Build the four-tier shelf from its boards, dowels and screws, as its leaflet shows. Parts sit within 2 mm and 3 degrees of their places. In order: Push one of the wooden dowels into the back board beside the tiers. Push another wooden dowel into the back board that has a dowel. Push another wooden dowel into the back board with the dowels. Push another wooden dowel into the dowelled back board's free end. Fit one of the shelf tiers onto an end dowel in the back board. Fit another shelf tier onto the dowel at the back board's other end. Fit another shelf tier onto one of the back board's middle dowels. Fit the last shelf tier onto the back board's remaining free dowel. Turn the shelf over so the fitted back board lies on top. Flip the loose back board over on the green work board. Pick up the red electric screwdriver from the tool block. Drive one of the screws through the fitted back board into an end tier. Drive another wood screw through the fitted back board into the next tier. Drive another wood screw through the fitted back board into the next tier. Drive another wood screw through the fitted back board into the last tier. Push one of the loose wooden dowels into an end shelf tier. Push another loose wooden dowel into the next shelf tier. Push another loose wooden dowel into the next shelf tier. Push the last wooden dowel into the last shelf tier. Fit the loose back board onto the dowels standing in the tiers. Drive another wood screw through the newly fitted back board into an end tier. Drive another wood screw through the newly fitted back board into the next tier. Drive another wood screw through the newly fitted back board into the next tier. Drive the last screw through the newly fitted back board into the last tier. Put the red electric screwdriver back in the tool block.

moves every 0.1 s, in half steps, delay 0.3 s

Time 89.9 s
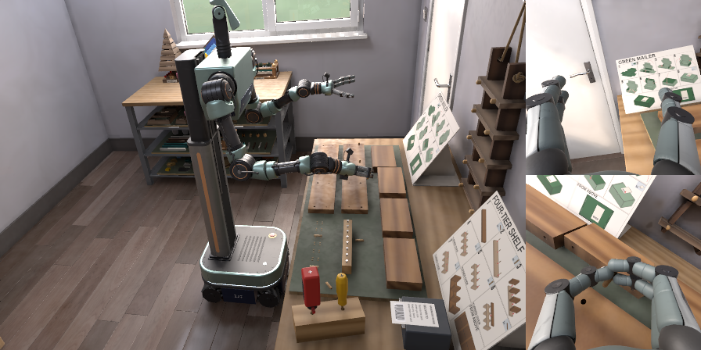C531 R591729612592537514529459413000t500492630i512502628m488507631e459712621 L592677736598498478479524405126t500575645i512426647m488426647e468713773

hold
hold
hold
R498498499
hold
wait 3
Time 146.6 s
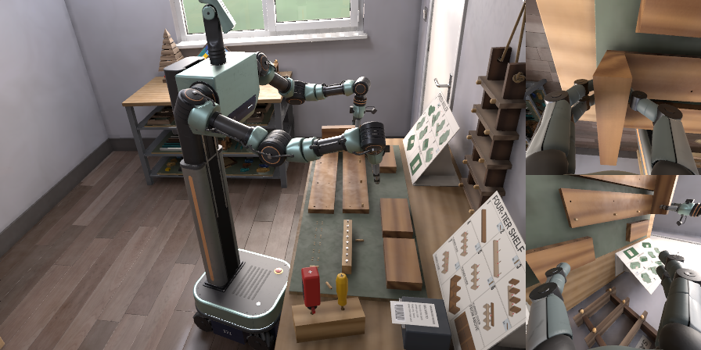C531 R580681556523572566510431572126t500428646i512571647m488571647e495656548 L592723702491599505483503401026t500520643i512477646m488477646e523675726

L495514503t500498500i500502500m500502500
Lt500501500i500499500m500499500
L496512502t500502500i500498500m500498500
L497502500t500502500i500497500m500497500
L496492499t500506500i500493500m500492500
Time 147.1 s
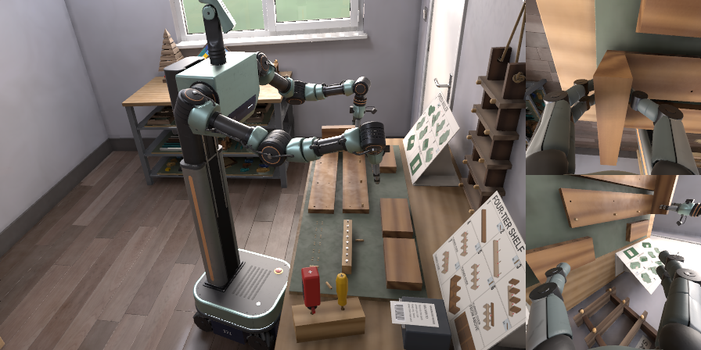C531 R581681556523572566510431572126t500428646i512571647m488571647e495656548 L592724702490599504484503401029t500523644i512476646m488476647e523675726

L494480498t500518501i500485500m500485500
L495468496501500498500t500525501i500478500m500478500
L498446496501502498500t500528501i500474500m500474500
L501430496500504497500t500525501i500473500m500473500
L508426488497514495500t500524500i500476500m500476500
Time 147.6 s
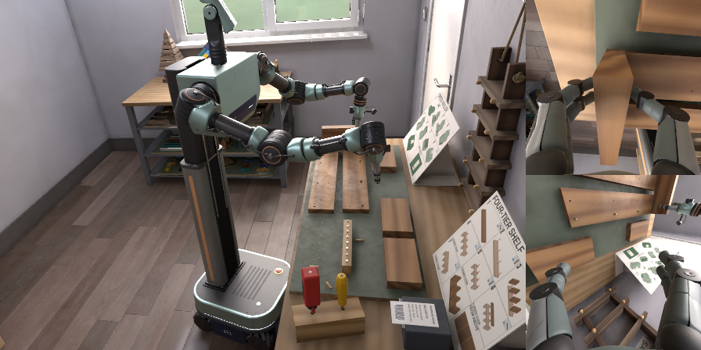C531 R581681556523572566510431572126t500428646i512571647m488571647e495656548 L592722702490599504484503401061t500540645i512462647m488462647e523674727

L515436479495526493500t500515499m500485499
L522454471497536492500m500493499
L524474466497542492500
L523492461495544493500t500501500
L521502460495544493500
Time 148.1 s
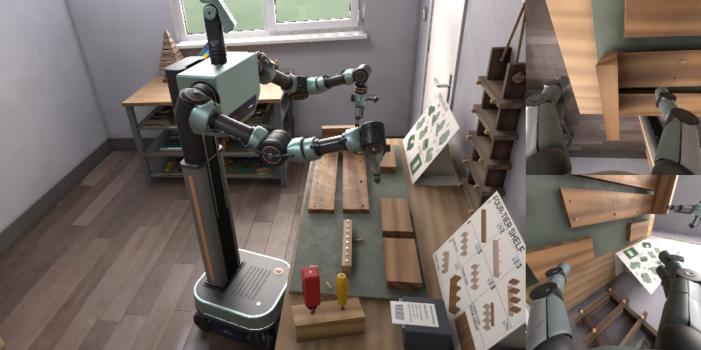C531 R581681556523572566511431572126t500428646i512571647m488571647e495656548 L595706699495600504468502405124t500571646i512430647m488430647e528670727

L518508460497542495500
L517512462498544496500
L517516459498544499500
L515518458500544500500
L517518456500544500500
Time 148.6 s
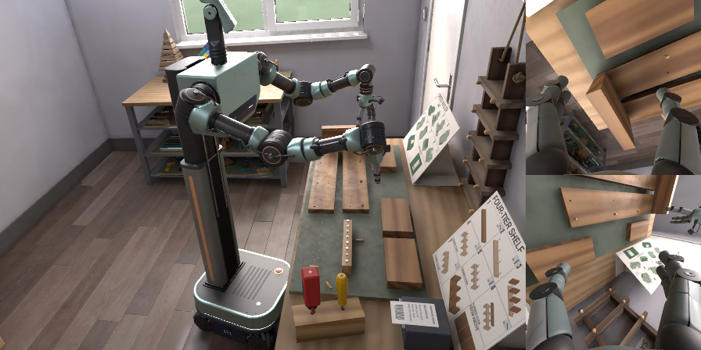C531 R581681556523572566511431572126t500428646i512571647m488571647e495656548 L602707688501600501434501425126t500572645i512429647m488429647e531675716

L517516459503544500500
L517514459504544501500
L517514459504544501500
L515516458506542502500
L517518456507544501500
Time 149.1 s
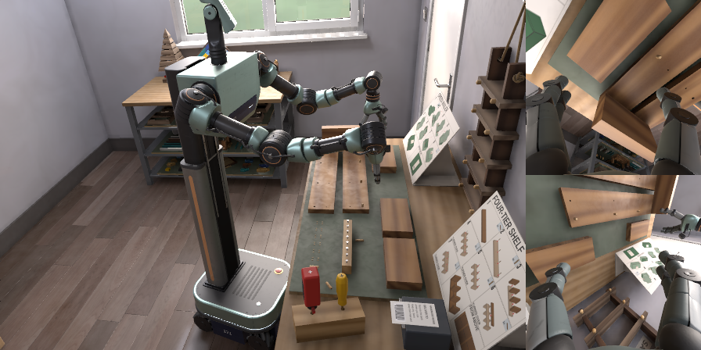C531 R581681556523572566511431572126t500428646i512571647m488571647e495656548 L607712678501600502410501457126t500572645i512429647m488429647e535679701

L517518456509544502500
L518520458509544502500
L518522458510542501500
L517524462510540501500
L512532471507532501500
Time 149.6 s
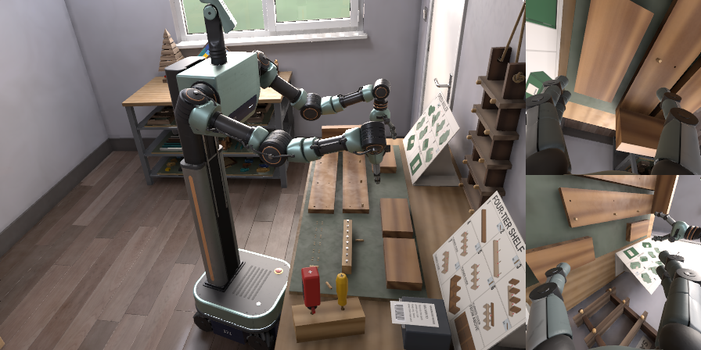C531 R581681556523572566511431572126t500428646i512571647m488571647e495656548 L612717667500600508400500495126t500572645i512429647m488429647e538679686

L509540481506520500500
L501538493503508500500
L498530499
L497516500
L497504500
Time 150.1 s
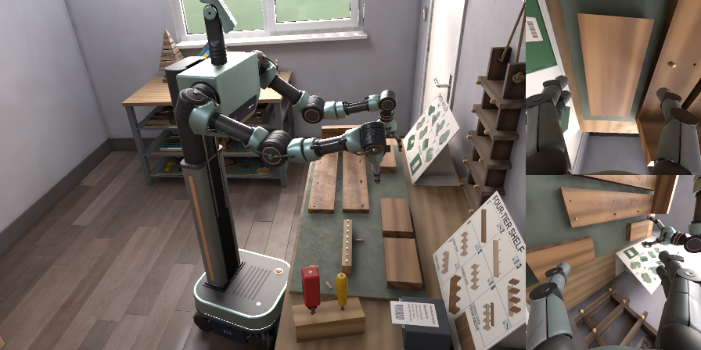C531 R581681556523572566511431572126t500428646i512571647m488571647e495657548 L615726660501599514402499518126t500572645i512429647m488429647e539678676

hold
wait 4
L497500500
hold
hold
hold
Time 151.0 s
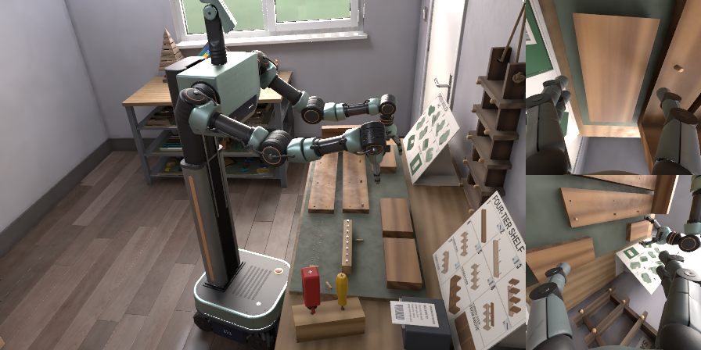C531 R581681556523572566511431572126t500428646i512571647m488571647e495656548 L615729660501599514402499518126t500572645i512429647m488429647e538678676

L498516499500502497500t500495500i500504500m500505500
L500534500
L497542500t500495500i500504500m500505500
L497534500t500497500i500504500m500505500
L497526500t500497500m500505500
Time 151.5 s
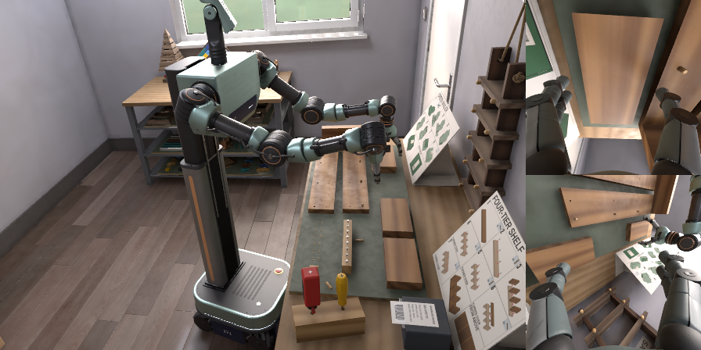C531 R581681556523572566511431572126t500428646i512571647m488571647e495656548 L616733660502599514402500519118t500568646i512433647m488433647e538679676

L497518500i500503500m500504500
Lt500497500i500503500m500504500
Lt500497500i500503500m500504500
Lt500497500i500503500m500505500
L497498500t500497500i500503500m500505500
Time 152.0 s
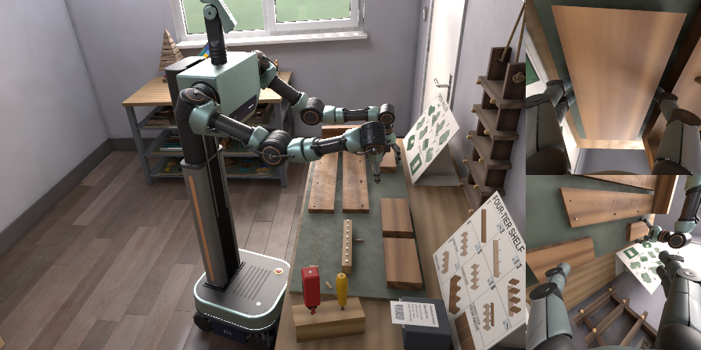C531 R581681556523572566511431572126t500428646i512571647m488571647e495656548 L616740660502599514402500519107t500564646i512438647m488440647e537680676

Lt500497500i500503500m500505500
Lt500497500i500503500m500501500
Lt500502500i500503500m500499500
Lt500502500i500503499
Li500503500
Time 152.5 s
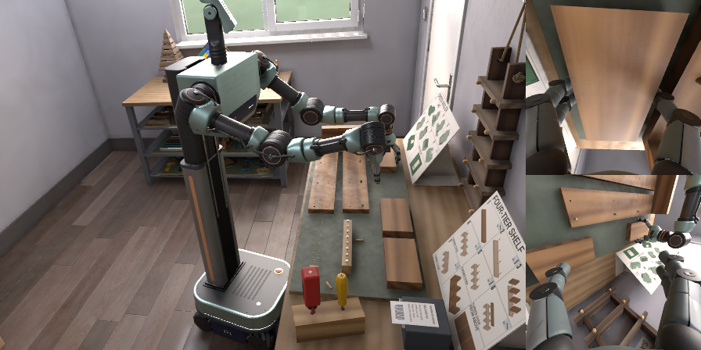C531 R581681556523572566511431572126t500428646i512571647m488571647e495656548 L616740660503599514402500519099t500560646i512442647m488445647e537680676

Li500504500
Lt500491501i500505501m500506501
Lt500475500i500516500m500518500
R494498500500502500500t500504500i500496500m500496500 L497494500t500461497i500528499m500529499
R496496499505508507500t500512500i500488500m500488500 L497480500t500458495i500532498m500531498
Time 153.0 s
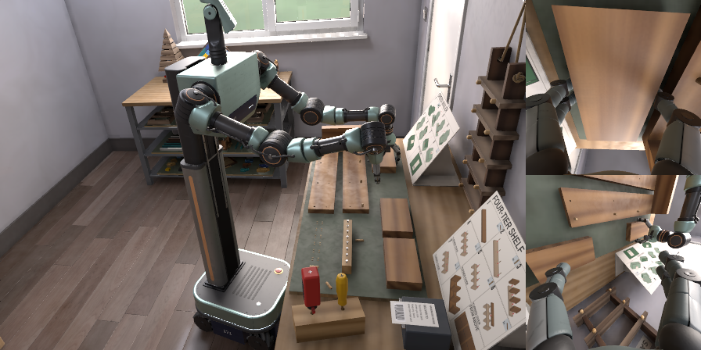C531 R581681556523572566511431572126t500428646i512571647m488571647e495656548 L616740660503599514402500519098t500560646i512446647m488445647e537680676

R497496497508518515500i500489500 L497462497t500458494i500534497m500533497
R498492493513528522500t500509500i500489500m500489500 L495444488497508497500
R497492495518536528500t500506500i500489500m500489500 L491434474494516498500
R497490492519540533500t500505500i500489500m500489500 L484442460490524499500
R497490492520542535500t500506500i500489500m500489500 L481454449486532498500
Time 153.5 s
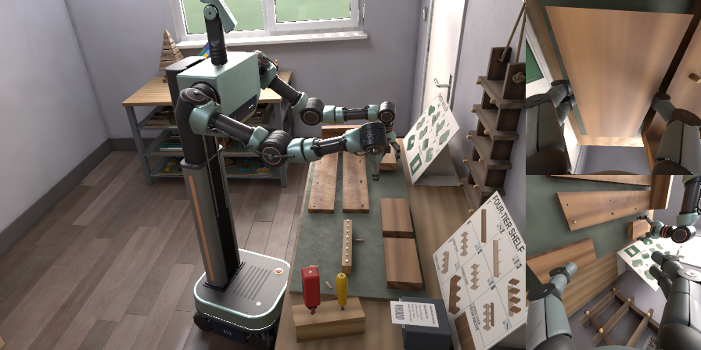C531 R581680556524571567525429566102t500440646i512558647m488559647e495657547 L615734659503599513402501521093t500556646i512446647m488446647e537680676

R499490492521544537500t500507500i500496500m500496500 L480464443484536500500
R499490492521544537500t500508500i500496500m500496500 L480466443484538500500
R499490492522544535500i500500499m500500499 L482466445484536497500
R498492493522544535500t500505500i500492499m500492499 L479468445484536497500
R498492493523544538500t500500499i500499500m500498500 L479468445484536497500
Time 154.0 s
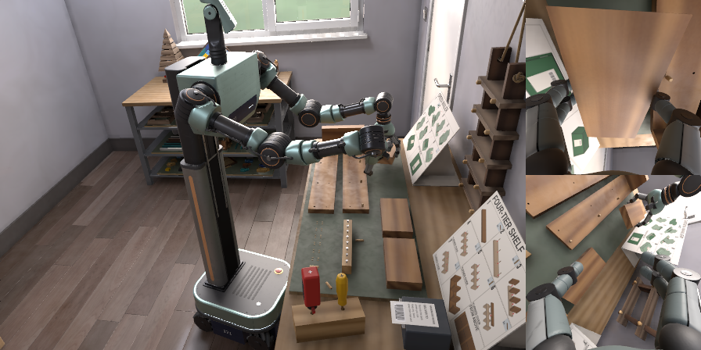C531 R582678554528566570567435535080t500450646i512546647m488547647e494657545 L612723647506600500412505547093t500556646i512446647m488446647e535682674

R498490493521542537500t500500499i500499500m500499500 L481468446484536497500
R499490492521542537500t500513499i500491500m500491500 L481468446484536497500
R499492492523544538500t500502500i500501500m500501500 L480468443483536498500
R499490492522542535500 L482470445484536497500
R501490493522542535500 L482468447483536496500
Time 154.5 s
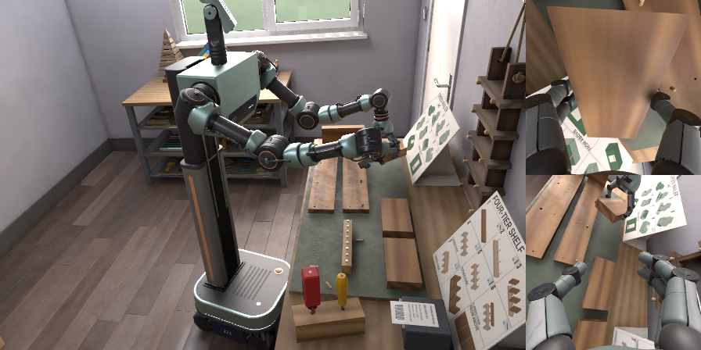C531 R583676552534563570591459493069t500456645i512541646m488541646e492659544 L607716632506598483432516571093t500556646i512446647m488446647e533683671

R501490493524542537500t500498500 L482466445483536496500
R500490494523542538500 L481466446483536496500
R498490493521542537500 L481468446484536497500
R501490493522542535500 L481468446484536497500
R501490493524544537500 L480468443483536496500
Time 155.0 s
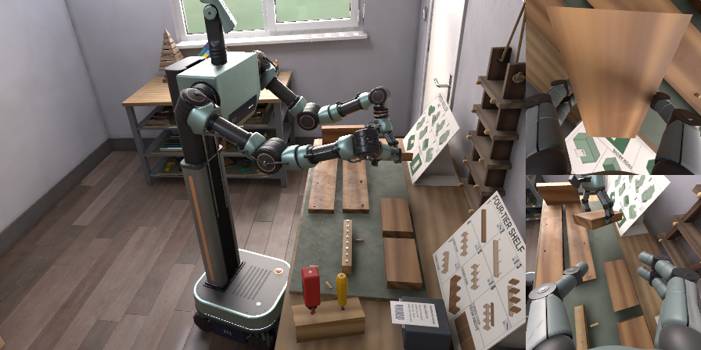C531 R584674549540561569588495453071t500455645i512543647m488543646e491661543 L603708617501595468458530586093t500556646i512446647m488446647e534681666

R501490493524544537500 L481470446484534494500
R499490492523544538500 L482466445482536493500
R499490492524542537500 L481466446483536496500
R501490493524542537500 L479468445483536496500
R501492493524542537500 L481468446483536496500
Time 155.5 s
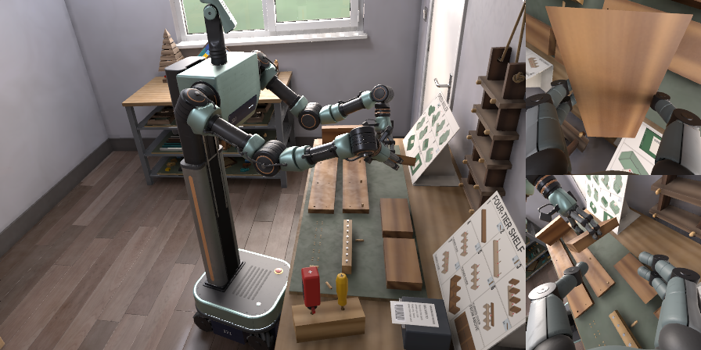C531 R585673547546561565560532427071t500455645i512544646m488543646e490662543 L598701602492589456488543589093t500556646i512446647m488446647e535678660

R501490493522542535500 L482468447481534494500
R501488493522544535500 L482466445481534494500
R500488494524544537500 L482466445482534493500
R500490494524544537500 L480466443482536493500
R500490494522542535500 L481468446482534493500
